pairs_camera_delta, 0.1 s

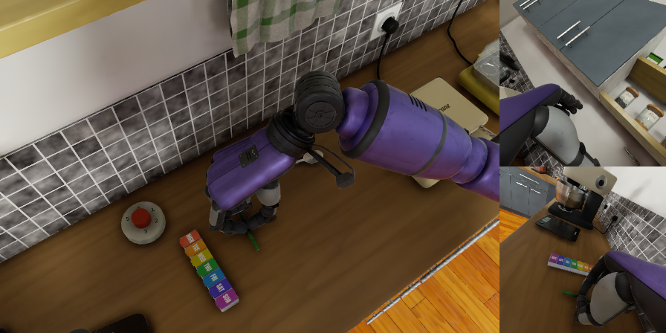R -7 131 893, 5 63 77, -97 22 -11, 0, tips 28 70 196, 32 94 199, 11 79 109, -17 75 98, -39 73 89. L -251 162 339, -5 -89 46, 98 4 19, 168, tips 26 19 216, 37 -182 218, 7 -183 219, -22 -184 213, -49 -181 180. Camera 857, -1 -52 -86

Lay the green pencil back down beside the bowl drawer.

R: position x=+3 y=+7 z=+13 rotation rx=-0.2 ry=+1.1 rz=-0.1 grip=+1 thumb thumb_x=+3 thumb_y=+9 thumb_z=-4 index index_x=+1 index_y=-9 index_z=-4 middle middle_x=+0 middle_y=+0 middle_z=+0 ring ring_x=-1 ring_y=+0 ring_z=+0 little little_x=+1 little_y=-1 little_z=+0 | L: position x=+0 y=+0 z=+0 rotation rx=+0.1 ry=+0.0 rz=+0.1 thumb thumb_x=+0 thumb_y=+0 thumb_z=+0 index index_x=+0 index_y=+0 index_z=+0 middle middle_x=+0 middle_y=+0 middle_z=+0 ring ring_x=+0 ring_y=+0 ring_z=+0
